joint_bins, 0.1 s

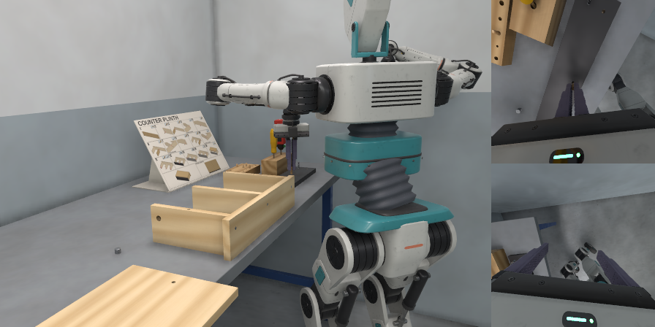R joints 102 65 -74 118 -72 111 -62, 360 -290 246, 0 0 -100, -87 -49 0, 124. L joints 93 39 -99 120 -92 82 -113, 366 127 69, 0 0 -100, -25 -97 0, 6. Torso joints 313. Base. Camera -1020 762 420, 93 -30 -21, -31 -95 -3

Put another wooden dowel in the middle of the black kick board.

128 128 128 128 128 128 128 246 127 128 127 128 126 127 128 0 128 128 128 128
